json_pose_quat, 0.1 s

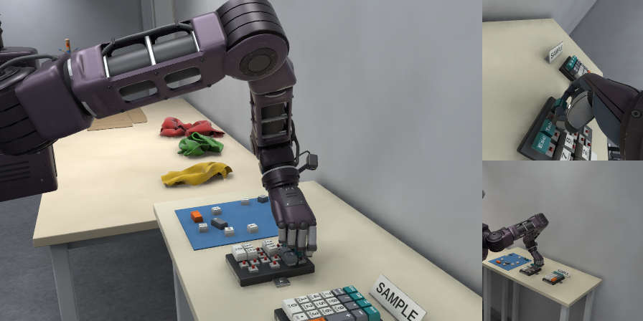R 455 -255 29, 0 0 -100, -24 -97 0, 7, tips 15 25 91, 15 51 92, 6 38 53, -8 36 47, -18 35 43. Base. Camera -20 -859 428, 50 82 -29, 85 -53 -4
{"arm": {"position": [0.455, -0.255, 0.029], "rotation": [0.001, -0.993, 0.119, 0.001], "gripper": 0.007, "thumb": [0.015, 0.025, 0.091], "index": [0.015, 0.051, 0.092], "middle": [0.006, 0.038, 0.053], "ring": [-0.008, 0.036, 0.047], "little": [-0.018, 0.035, 0.043]}, "base": [0.000, 0.000, 0.000]}

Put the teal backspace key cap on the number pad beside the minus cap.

{"arm": {"position": [0.455, -0.255, 0.024], "rotation": [0.001, -0.993, 0.116, 0.000], "gripper": 0.000, "thumb": [0.015, 0.029, 0.089], "index": [0.016, 0.046, 0.090], "middle": [0.006, 0.037, 0.054], "ring": [-0.008, 0.036, 0.048], "little": [-0.018, 0.034, 0.044]}}
